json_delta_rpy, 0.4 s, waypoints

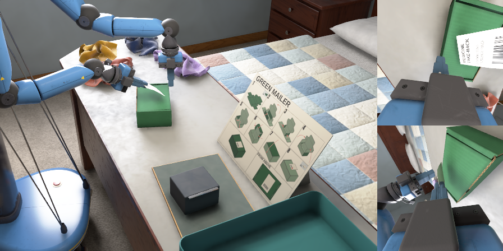R 521 17 154, 78 36 -52, -47 -22 -85, 0. L 633 75 120, -1 -14 -99, -100 3 0, 0. Base. Camera 512 -1536 1022, 10 82 -57, 99 -12 1

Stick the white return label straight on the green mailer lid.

{"right": {"position": {"x": 5.3, "y": 8.5, "z": -6.6}, "rotation": {"roll": 0.3, "pitch": -0.9, "yaw": -20.2}}, "left": {"position": {"x": 0.1, "y": 0.1, "z": -0.1}, "grip": 0.01}, "base": {"forward": 0.0, "left": 0.2, "turn_left": 0.0}}
